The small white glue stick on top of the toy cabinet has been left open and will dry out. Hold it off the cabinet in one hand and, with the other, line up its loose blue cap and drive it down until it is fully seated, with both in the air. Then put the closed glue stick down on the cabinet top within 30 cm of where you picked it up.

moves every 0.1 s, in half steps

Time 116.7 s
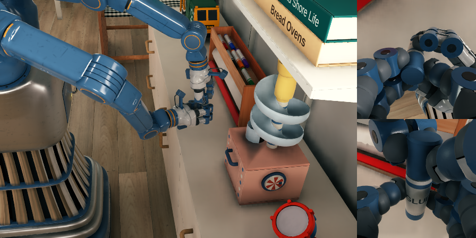C536 R527678509586504550550489414018t500480615i514521617m484520617e457613444 L526665509520598505468511406011t500517615i515484617m485484616e444584522

L501520502t500491495i495509495m504507497
L501520502
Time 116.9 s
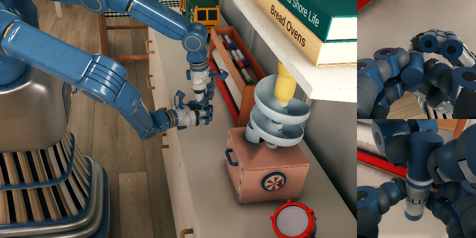C536 R527679510586505550550489414018t500480615i513521617m483520617e457613444 L526666509519598505468511406010t500517615i515484617m485484616e445586522

Lt500491495
Rt500520487i503479486m503480487 L498516501
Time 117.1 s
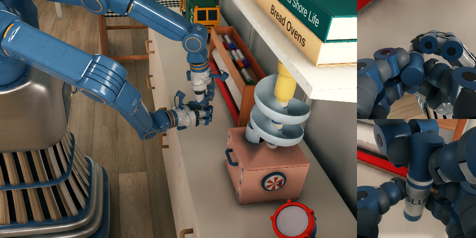C536 R526679510586505550550489414018t500480615i513521618m482520617e457613444 L526666509519598505468511406010t500517615i515484617m484485616e445586522

hold
L497514504501500502500
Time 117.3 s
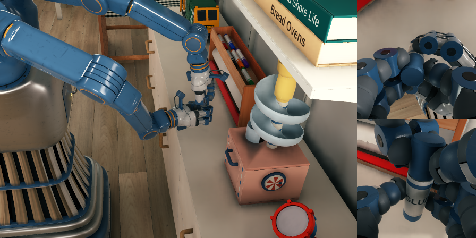C536 R526679509586505550550489414018t500480615i513521618m482519617e457613444 L526667509519598505468511406010t500517614i515484617m484485616e445587522

hold
hold
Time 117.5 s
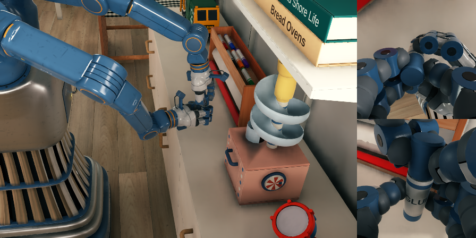C536 R526679510586505550550489414018t500480615i513521617m482519617e457613444 L526667509519598505468511406010t500517614i515484617m484485616e445587522

L498514501501500502500t500491495i495510495
L498514501504500503500t500490495m505508497
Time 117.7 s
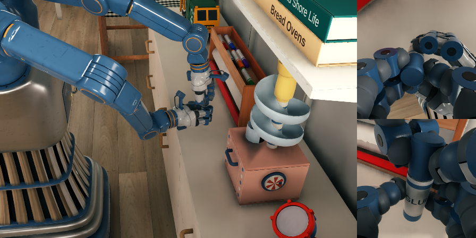C536 R526679510586505550550489414018t500480615i513521617m482519617e457613444 L526667509519598506468512406010t500517614i515484617m484485616e445588523

Ri504478486m505481487 L499516503m505508496
L499518503
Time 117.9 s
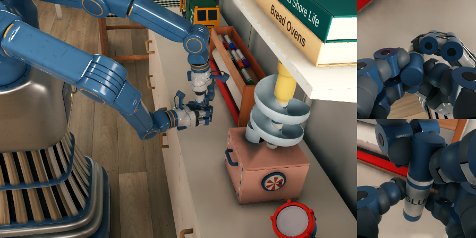C536 R526679509586505550550489414018t500480615i512521617m482519617e457613444 L527667509518598507468513406010t500517614i515484617m484485616e445589523

R501486502 L497520504
Rt500522485i503480488m503482489 L497520504
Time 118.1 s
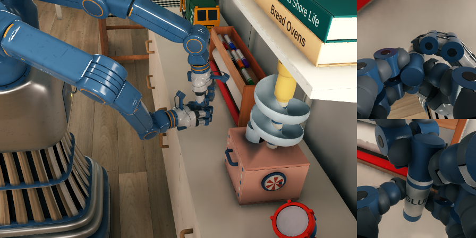C536 R527679509586505550550489414018t500480615i512521617m482519617e457613444 L527667509518598507468513406010t500517614i515484617m484485616e445590523

Lt500489494i500510495m501508496
hold
